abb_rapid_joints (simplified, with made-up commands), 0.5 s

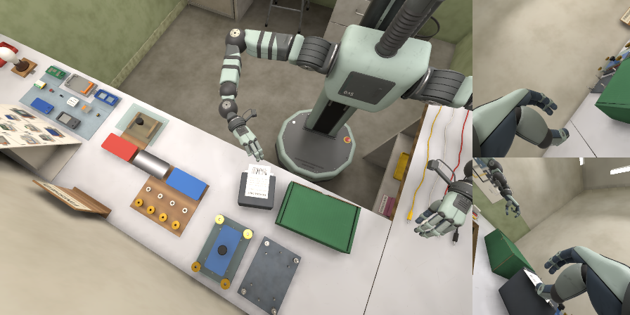R joints 148 92 26 114 -1 -27 -95, 494 -264 103, 50 61 -62, 41 47 79, 27, tips 13 20 104, 20 60 105, 5 60 105, -8 33 56. L joints 148 71 47 126 24 21 -61, 542 217 177, 61 -22 -76, -72 26 -65, 36, tips 13 -15 104, 20 -64 105, 5 -63 105, -9 -34 56. Torso joints 561. Base. Camera 740 -191 809, -29 -18 -94, -39 92 -6
T_ROB_R: MoveAbsJ [147.8,92.4,26.5,113.5,-1.0,-27.4,-94.6], v10, fine, tool0;
T_ROB_R: g_MoveTo 27.2;
T_ROB_R: Set_thumb [12.7,19.8,104.2];
T_ROB_R: Set_index [19.8,59.6,105.1];
T_ROB_R: Set_middle [5.2,59.6,104.8];
T_ROB_R: Set_ring [-8.3,33.3,55.6];
T_ROB_L: MoveAbsJ [148.0,70.5,46.8,125.9,24.1,20.8,-61.2], v10, fine, tool0;
T_ROB_L: g_MoveTo 36.0;
T_ROB_L: Set_thumb [12.8,-14.8,104.1];
T_ROB_L: Set_index [19.6,-63.5,105.4];
T_ROB_L: Set_middle [5.1,-63.2,105.3];
T_ROB_L: Set_ring [-8.7,-33.7,55.7];
Set_torso [561.1];
Set_base [0.0,0.0,0.0];

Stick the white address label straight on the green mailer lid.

T_ROB_R: MoveAbsJ [138.2,80.4,21.6,110.0,-20.3,-24.6,-90.7], v100, fine, tool0;
T_ROB_R: g_MoveTo 25.2;
T_ROB_R: Set_thumb [12.7,20.3,104.2];
T_ROB_R: Set_index [19.8,58.1,105.1];
T_ROB_R: Set_middle [5.2,59.1,105.8];
T_ROB_R: Set_ring [-8.3,34.3,55.6];
T_ROB_L: MoveAbsJ [148.1,70.6,46.8,126.0,24.2,20.8,-61.2], v10, fine, tool0;
T_ROB_L: g_MoveTo 36.2;
T_ROB_L: Set_thumb [13.1,-15.5,104.4];
T_ROB_L: Set_index [19.6,-63.7,105.4];
T_ROB_L: Set_middle [5.8,-63.3,105.4];
T_ROB_L: Set_ring [-8.3,-33.6,55.5];
Set_base [0.1,-0.1,0.0];
